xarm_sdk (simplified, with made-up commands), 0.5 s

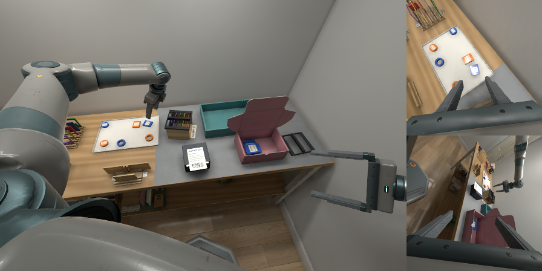R 474 -225 240, 17 84 -52, 60 33 73, 128. L 628 514 127, -3 39 -92, 100 6 -1, 66. Base. Head 21 51. Camera 126 27 734, 58 23 -78, 36 -93 0
right.set_servo_cartesian([474.2, -225.4, 240.3, 125.5, -26.3, 151.0])
right.set_gripper_position(850)
left.set_servo_cartesian([627.8, 513.9, 126.8, -179.7, -22.8, 93.1])
left.set_gripper_position(439)
base.move(0.0, 0.0, 0.0)
head.move(21.1, 51.3)

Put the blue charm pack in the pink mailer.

right.set_servo_cartesian([474.2, -225.3, 240.3, 125.5, -26.3, 151.0])
left.set_servo_cartesian([628.3, 566.1, 84.3, -180.1, -22.8, 98.4])
head.move(21.0, 51.4)
